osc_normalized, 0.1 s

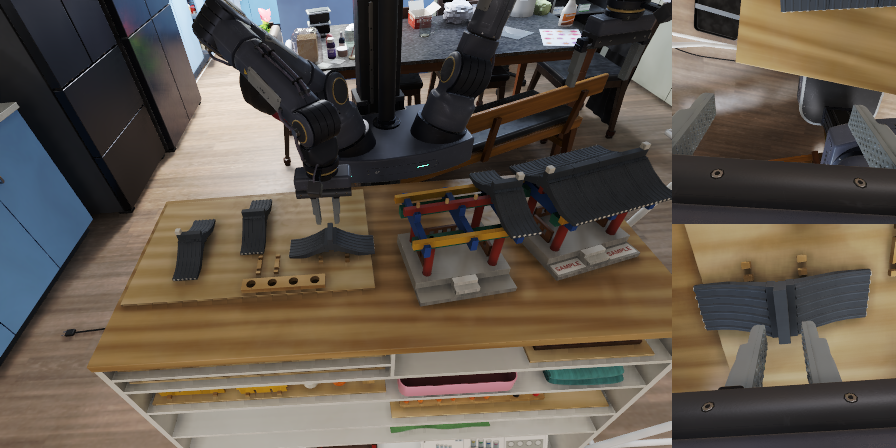R 452 -248 105, 0 0 -100, -15 -99 0, 28. L 340 371 287, 0 0 -100, 0 -100 0, 110. Base. Camera 1066 -274 650, -73 5 -68, 14 99 -8

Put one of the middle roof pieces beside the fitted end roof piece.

[-0.001, 0.001, -0.004, 0.000, 0.000, 0.000, 0.49, 0.000, 0.000, 0.000, 0.000, 0.000, 0.000, -1.00, 0.000, 0.000, 0.000]
